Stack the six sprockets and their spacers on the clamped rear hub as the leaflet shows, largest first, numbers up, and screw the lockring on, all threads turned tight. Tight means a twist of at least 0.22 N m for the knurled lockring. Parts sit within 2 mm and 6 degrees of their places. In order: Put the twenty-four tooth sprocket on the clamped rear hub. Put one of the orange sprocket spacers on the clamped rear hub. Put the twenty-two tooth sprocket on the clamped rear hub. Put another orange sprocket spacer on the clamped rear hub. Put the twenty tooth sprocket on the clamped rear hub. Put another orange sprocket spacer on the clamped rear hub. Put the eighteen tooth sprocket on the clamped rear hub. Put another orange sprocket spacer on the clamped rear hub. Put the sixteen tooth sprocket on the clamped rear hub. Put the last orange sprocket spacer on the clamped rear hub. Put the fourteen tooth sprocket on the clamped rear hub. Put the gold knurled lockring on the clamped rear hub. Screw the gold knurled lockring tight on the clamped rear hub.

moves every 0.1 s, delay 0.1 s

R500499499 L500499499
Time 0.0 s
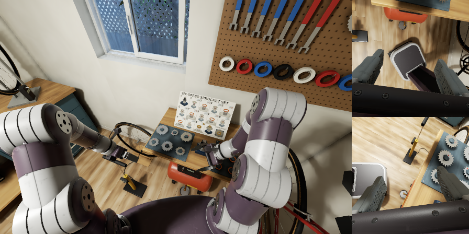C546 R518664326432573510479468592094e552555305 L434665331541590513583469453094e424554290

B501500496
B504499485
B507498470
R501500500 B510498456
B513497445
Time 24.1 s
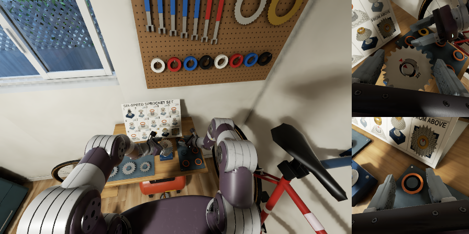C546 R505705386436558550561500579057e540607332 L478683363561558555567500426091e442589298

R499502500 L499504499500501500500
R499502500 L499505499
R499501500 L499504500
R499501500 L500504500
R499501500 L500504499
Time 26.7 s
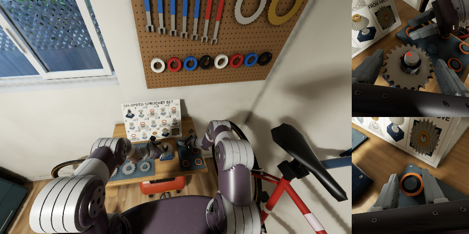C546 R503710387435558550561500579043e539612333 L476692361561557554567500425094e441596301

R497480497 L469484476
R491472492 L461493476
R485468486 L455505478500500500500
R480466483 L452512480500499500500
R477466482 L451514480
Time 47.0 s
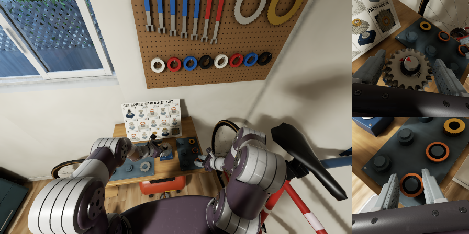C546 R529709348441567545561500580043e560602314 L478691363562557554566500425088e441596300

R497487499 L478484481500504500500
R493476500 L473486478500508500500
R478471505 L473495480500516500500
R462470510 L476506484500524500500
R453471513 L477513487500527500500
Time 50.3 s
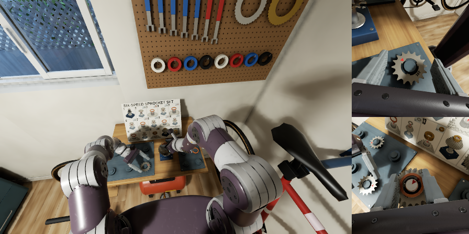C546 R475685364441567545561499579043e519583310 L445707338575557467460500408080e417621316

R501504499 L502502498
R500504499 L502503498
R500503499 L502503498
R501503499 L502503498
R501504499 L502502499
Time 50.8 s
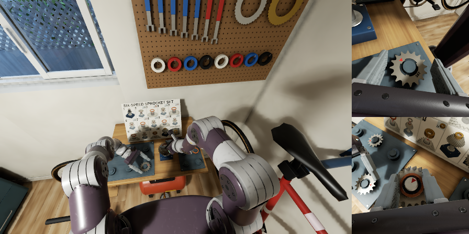C546 R475687364441567545561499579043e518585311 L446709337575557467460500408080e418623315

R501504499
R500503499
hold
hold
hold
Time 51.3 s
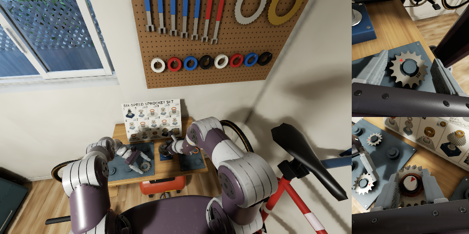C546 R475689364441567546561499579043e518587312 L446710337575557467460500408080e418623316

R501500498499500500514 L500499499500500500482
R502498498
R508492493 L501499499500499500500
R516484489 L501497499500498500500
R527481486 L502487500500494500500
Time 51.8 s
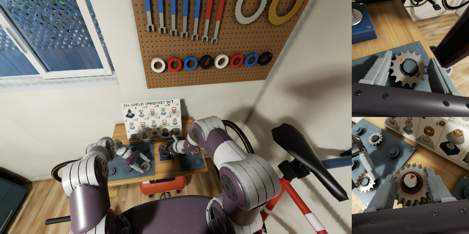C546 R478687362441567545561500579057e520585311 L446710337576557468461500408067e418623315

R537485487 L505475503500487500500
R544499495 L515464510500480500500
R549513505 L525458518500475499500
R552520510 L530456524500472499500
R552522510500501499500 L532458525500471499500
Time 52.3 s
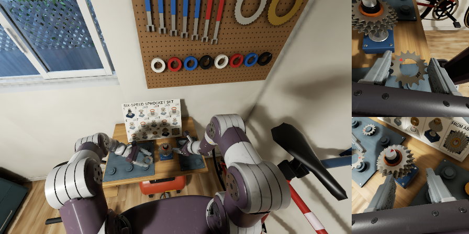C546 R499686360441567545561500579057e532581311 L454694343581558495493500400067e419606311

R551522509 L533467525501470499500
R549521508 L533478525501470498500
R542523509 L533490526501470498500
R533526510 L532498526500471499500
R522525509 L527502521500475499500
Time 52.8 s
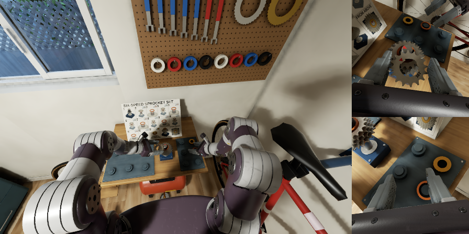C546 R523698365441567545561500579057e550592319 L471683358572557538547500412067e432590302

R514520507 L520502515501481500500
R506510503 L510500507501489500500
R501502500 L503499501
R499499499
hold
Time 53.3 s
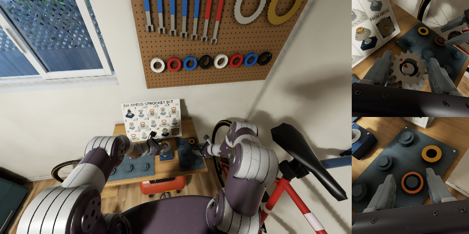C546 R528705368441567545561500579057e555601321 L478684363561558554566500425067e442590298

L500499500
hold
hold
R499499499
hold
hold
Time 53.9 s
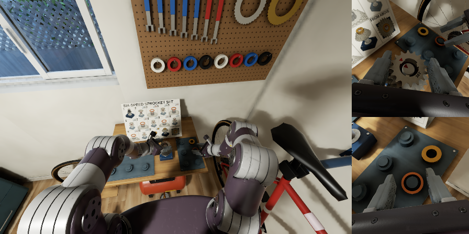C546 R528706368442567545561500579057e555601321 L478684363562557554566500425067e442590298

hold
R499500499 L499500499
R499501500 L499502499500499500500
R498503500 L499504498
R498504501 L499505498
R498504500 L499504499
R498503500 L499504499
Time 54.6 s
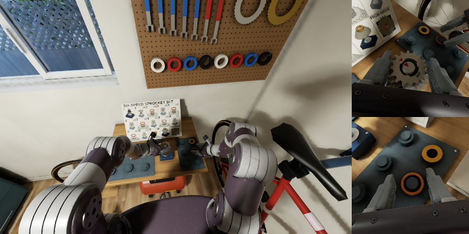C546 R527707368441567545561500579057e555603322 L478686363561557554566500425067e442592298

R498503500 L499504498
R498504500 L499504498
R498503500 L500504499
L500504499
L499504499
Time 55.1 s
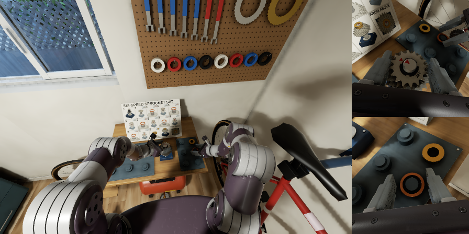C546 R526710369441567545561500579057e554605323 L478688363561557554566500425067e442594299

hold
hold
hold
R500499499500499500480 L499500499500499500513
L498498498
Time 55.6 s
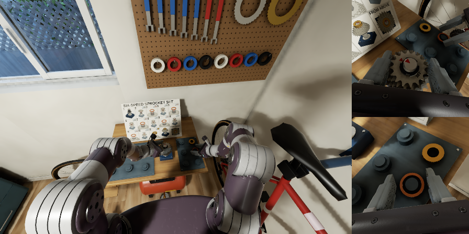C546 R526710369441567545561500579057e554605323 L478689363561557555567500425067e442595300

L493493492
R499497499 L486487487500500500492
R498488498 L476484483500499500500
R494477498 L467485483499496500500
R480471497 L458496493498490501500
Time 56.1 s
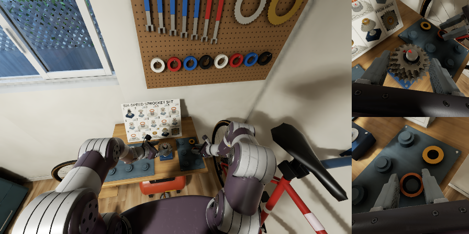C546 R526706369441567545561500579043e554603322 L470684358560557556568500427072e438590295

R464469496 L451509504498484502500
R456469495 L447516510497481502500
R455470495 L447517511497480501500
R455470494 L447517510497480502500
R456471493 L448517509497480502500
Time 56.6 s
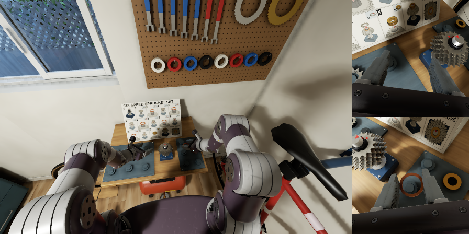C546 R507691367442568545561500579043e541588318 L445690361540561568587498450072e430591294

R456476493 L450517509497480502500e486513506
R456483494500500501500 L453518510497482502500e488513509
R457492494 L461520511498485502500
R460499494 L469521511498488502500
R467502495 L478519509499492502500
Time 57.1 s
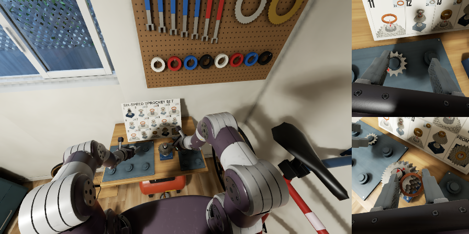C546 R482681364442568545561500579043e523580310 L420701368516566573598499480072e422600298

R476503496 L485515507499494501500
R488501497 L492508504
hold
R501499499
hold
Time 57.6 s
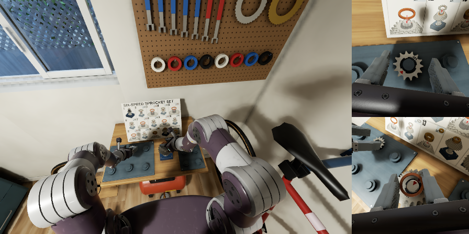C546 R475682364442567545561500579043e519581309 L416705370511567573599499485072e421604300

hold
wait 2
R501500499
hold
hold
L500499499
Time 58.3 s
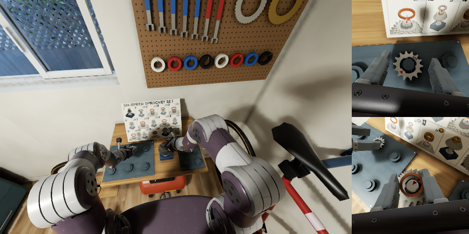C546 R475682364442567545561500579043e519581309 L416705370511567573599500485072e421604300

R501499499
R501500499 L501500500
R501502499 L501502501
R502504499 L501503501
R502505499 L501503501
R501505499 L501503502
R500504499 L500503502
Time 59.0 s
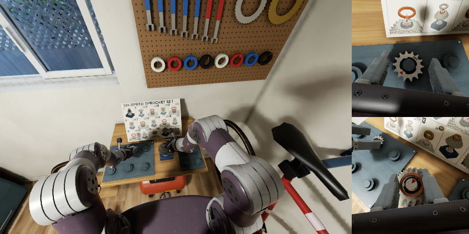C546 R476684364442567545561500579043e519583310 L416707371511567573599500485072e421606301

R500504499 L500503501
R501505499 L501503501
R501504499 L501503501
L501503501
L501503500
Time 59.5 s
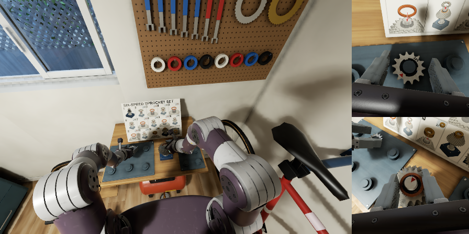C546 R475687364441567545561500579043e519585311 L416709372511567573599500485072e421608302

hold
hold
hold
R501500499500500500514 L501499500500501500482
R502498498 L501499500500502500500
R508492494 L500499499
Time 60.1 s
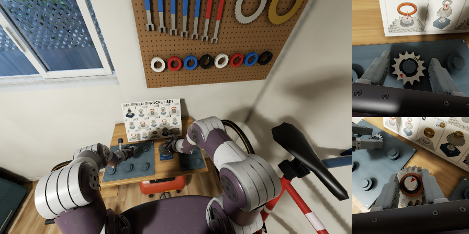C546 R475687364441567545561500579044e519585311 L416710373512567573599500485059e421609302

R514485490 L501497499501501501500
R521481487501496498500 L503487499501506501500
R526482489502491496500 L506477498500513500500
R525492498503484492500 L517476497499521500500
R521504508504478489500 L529478496500527500500
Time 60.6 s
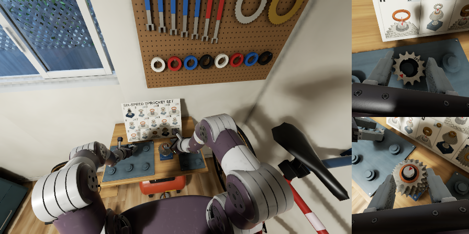C546 R484680359441568543556497583057e525577307 L417706373519567572597500475059e419605302

R519511514504475487500 L535480496500530500500
R519512514505474487500 L537481495499531499500
R519511513505475487500 L538481493499531499500
R519511512505475487500 L537480492500530500500
R518511512505475487500 L536480492500530500500
